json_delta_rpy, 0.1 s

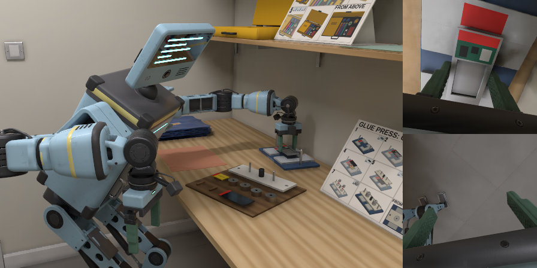R 355 -507 142, 0 0 -100, 0 -100 0, 110. L 606 508 49, 1 -1 -100, 85 52 1, 58. Base. Camera 698 -1227 613, -27 92 -28, 96 28 0

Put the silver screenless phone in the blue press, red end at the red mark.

{"left": {"position": {"x": 0.6, "y": -0.2, "z": 0.0}, "grip": 0.43}}
